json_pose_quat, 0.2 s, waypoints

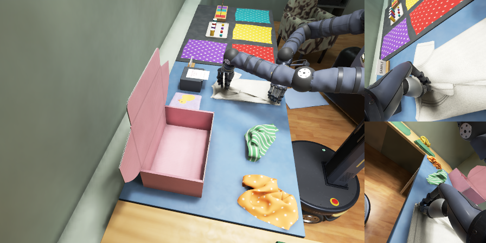R 404 27 825, 1 21 -98, 5 98 21, 0, tips 14 40 125, 22 52 126, 2 48 124, -13 47 122, -28 49 110. L 660 -21 828, -5 20 -98, -21 96 21, 0, tips 15 -38 125, 22 -51 126, 9 -51 127, -12 -47 122, -28 -49 110. Base. Camera 654 964 1588, 17 -66 -73, -97 -24 -1
{"right": {"position": [0.404, 0.027, 0.825], "rotation": [0.002, 0.024, 0.994, 0.107], "gripper": 0.000, "thumb": [0.014, 0.040, 0.125], "index": [0.022, 0.052, 0.126], "middle": [0.002, 0.048, 0.124], "ring": [-0.013, 0.047, 0.122], "little": [-0.028, 0.049, 0.110]}, "left": {"position": [0.660, -0.021, 0.828], "rotation": [0.014, 0.106, -0.989, -0.105], "gripper": 0.000, "thumb": [0.015, -0.038, 0.125], "index": [0.022, -0.051, 0.126], "middle": [0.009, -0.051, 0.127], "ring": [-0.012, -0.047, 0.122], "little": [-0.028, -0.049, 0.110]}, "base": [0.000, 0.000, 0.000]}

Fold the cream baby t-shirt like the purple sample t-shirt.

{"right": {"position": [0.404, 0.027, 0.824], "thumb": [0.020, 0.080, 0.102], "index": [0.019, 0.027, 0.114], "middle": [0.005, 0.039, 0.119], "ring": [-0.012, 0.048, 0.122], "little": [-0.028, 0.049, 0.109]}, "left": {"position": [0.660, -0.022, 0.828], "thumb": [0.020, -0.079, 0.103], "index": [0.019, -0.027, 0.114], "middle": [0.005, -0.038, 0.119], "ring": [-0.012, -0.048, 0.122]}}
